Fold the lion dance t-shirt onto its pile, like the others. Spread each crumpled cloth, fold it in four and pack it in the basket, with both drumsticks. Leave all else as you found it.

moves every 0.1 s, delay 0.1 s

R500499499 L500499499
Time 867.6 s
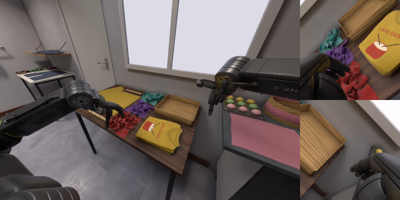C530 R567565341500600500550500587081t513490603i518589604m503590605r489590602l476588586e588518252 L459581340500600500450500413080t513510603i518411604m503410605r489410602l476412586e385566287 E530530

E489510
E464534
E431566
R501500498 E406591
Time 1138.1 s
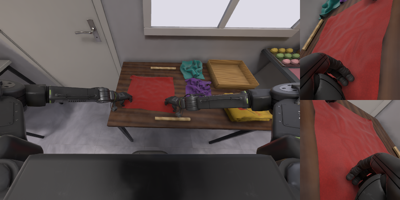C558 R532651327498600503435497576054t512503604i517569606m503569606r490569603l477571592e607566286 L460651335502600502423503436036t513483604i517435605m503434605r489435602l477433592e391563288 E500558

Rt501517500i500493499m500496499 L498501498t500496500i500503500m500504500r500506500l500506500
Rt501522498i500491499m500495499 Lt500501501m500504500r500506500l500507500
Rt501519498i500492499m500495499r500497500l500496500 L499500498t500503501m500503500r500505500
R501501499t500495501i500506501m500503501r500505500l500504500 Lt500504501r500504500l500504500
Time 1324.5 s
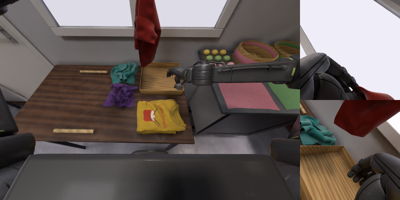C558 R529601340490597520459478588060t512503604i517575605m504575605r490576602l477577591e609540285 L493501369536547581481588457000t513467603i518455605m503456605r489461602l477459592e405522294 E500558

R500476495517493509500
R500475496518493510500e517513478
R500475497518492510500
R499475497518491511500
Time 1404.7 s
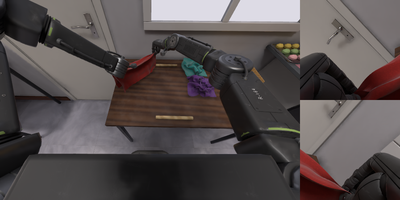C558 R507603404476593529438463569000t513531604i517542605m503543606r489538602l476540592e564560310 L450599358476593530549538422000t512470604i514458605m503458606r489461602l477461592e425513299 E500558

R503516495 L502516497
R506511492 L505510493499500499500
R511507485500501499500 L510506486
R516504478499501499500e531488495 L516503479
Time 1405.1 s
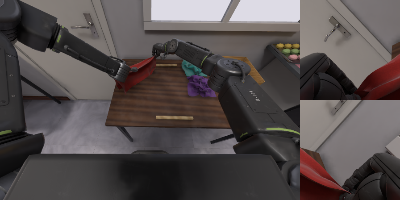C558 R507608404477593530438462569000t513531604i517542605m503543606r489538602l476540592e564563309 L450604358476593529550537422000t512470604i514458605m503458605r489461602l477461592e426517301 E500558

R519503474498500498500e534483494 L519502475498500499500
R520503473497500498500 L520501474498500498500
R520504473497500498500 L520501475497500498500e514495501
R519504474496500498500 L519502476497500497500e519491500
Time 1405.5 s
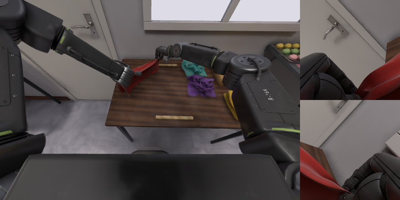C558 R512609398478593529438464570000t513531604i517542605m503543606r489538602l476540592e574559307 L455604352478593528550536421000t512470604i514458605m503458605r489461602l477461592e428517302 E500558

R518505475496500498500 L518503478497500498500e520492501
R517506476496499498500 L517504478497500498500e516496502
R515507479497500498500 L515506480497500498500e512501503
R513507481497500497500 L513507482497500498500
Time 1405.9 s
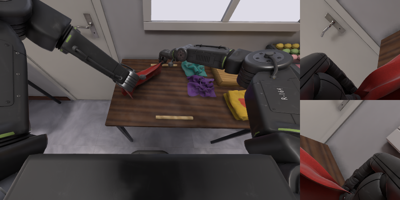C558 R518611390480595525438468571000t513531604i517542605m503543606r489538602l476540592e582554305 L461606344480595525551532420000t512470604i514458605m503458605r489461602l477461592e433515302 E500558

R510506483 L511508484497500498500
R509505485497500498500 L509507487497500498500
R506504489 L506505491
L504503494
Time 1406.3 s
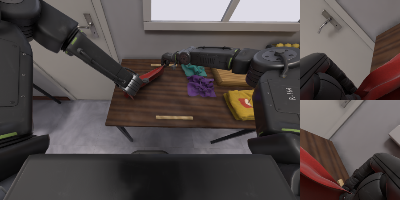C558 R522613386482596523437471572000t513531604i517542605m503543606r489538602l476540592e586551303 L464608340482596522551528419000t512470604i514458605m503458605r489461602l477461592e436515303 E500558

hold
hold
hold
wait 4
R501500495500500499500 L502500496500500499500
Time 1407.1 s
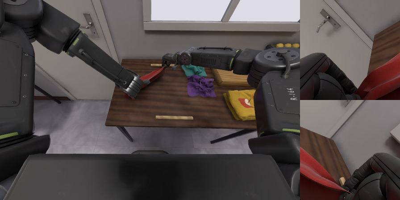C558 R523614384483596522437472572000t513531604i517542605m503543606r489538602l476540592e587551303 L465609339483596521551527419000t512470604i514458605m503458605r489461602l477461592e436516303 E500558

R504502492499500499500 L505502492499500498500
R507505488498500498500 L509504487498500497500
R509507486497500498500 L511507485497500497500
R510509484496500497500 L512509483496500497500
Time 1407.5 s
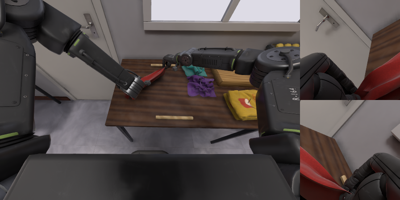C558 R524615383484596521436474573000t513531604i517542605m503543606r489538602l476540592e588550302 L467610336484597520552525418000t512470604i514458605m503458605r489461602l477461592e437516303 E500558

R511511483495499496500 L513512483496500496500
R511513483495500496500 L513515483495500495500
R511516483495500496500 L513519483495500495500e507514507
R511518483495500496500 L512523483494500495500e508515507
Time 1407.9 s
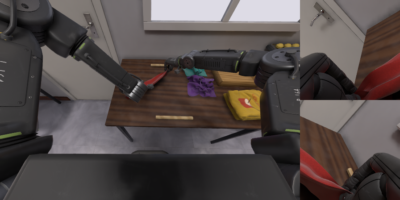C558 R528619378487598516435479573000t513531604i517542605m503543606r489538602l476540592e590550301 L471614331488598516553520417000t512470604i514458605m503458605r489461602l477461592e438519305 E500558

R511520484494500495500 L512525484494500495500
R511521484494500495500 L511527484494500495500
R511522484494500495500 L511527485494500495500
R510522484494500495500 L510528486494500495500
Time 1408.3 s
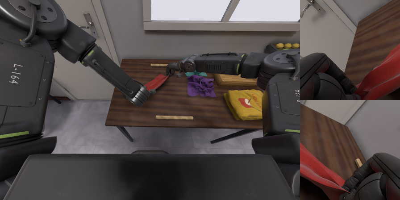C558 R531624374491599511435486574000t513530604i517542605m503543606r489538602l476540592e592550300 L474620327492599510554513417000t512470604i514458605m503458605r489461602l477461592e441524307 E500558

R510521484494500495500e499503501 L510527486494501495500
R510520485493500495500 L509526487494501495500
R509518486493500495500 L508525488494500495500
R508517487494500495500 L507524489494500495500
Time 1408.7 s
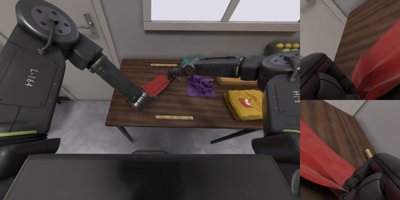C558 R535632369497600504434495575000t513530604i517542605m503543606r489538602l476540592e592551300 L478630323498600503554504416000t512470604i514458605m503458605r489461602l477461592e442531309 E500558

R508516488494500495500 L506522491495500496500
R507514490495500495500 L505519492496500496500
R505512491496500496500 L504516493497500497500
R503508493497500497500 L502511495
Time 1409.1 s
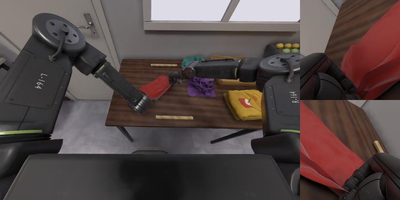C558 R538637366502600498434503575000t513530604i517542605m503543606r489538602l476540592e592553300 L480636320502600498554497416000t512470604i514458605m503458605r489461602l477461592e442537311 E500558

hold
hold
hold
hold
R500499498499500499500t502517494i499489496 L501500498499500499500l500499500
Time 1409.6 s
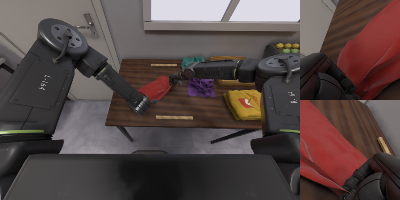C558 R538638364503600496434505575000t513530604i517542605m503543606r489538602l476540592e592553300 L481638319503600497554495416000t512470604i514458605m503458605r489461602l477461592e442539311 E500558

R501499497498500498500t501508497i500498499m500502499r499508501l498506501 L502500497498500498500t502490497i503504499m500498500r499492502l497493501
R502499496t500491500i501517502m500514500r498520502l497519502 L503500495497500497500t501508500i502488501m500487500r498479502l498481502e491505500
R503499495497500497500t500479500i501524500m500523500r499531501l500530500 L503500495496500497500t501520500i502475500m500471501r500472501l500470500e487508500
R503500495497500497500t500476501i500525499m500524500r501523499l502525499 L502500495496500497500t500524500i501475500m500475500r500479499e485510500
